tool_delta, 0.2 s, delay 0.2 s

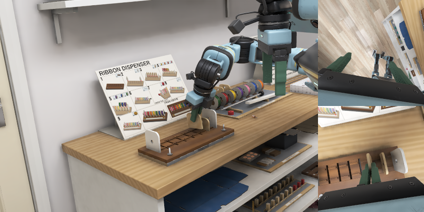R 97 439 1331, -23 91 35, 74 -7 67, 5. L 239 204 815, 0 100 0, 6 0 100, 110. Base. Camera 523, -2 28 96, 100 8 0

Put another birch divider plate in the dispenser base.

R498499504500500500495
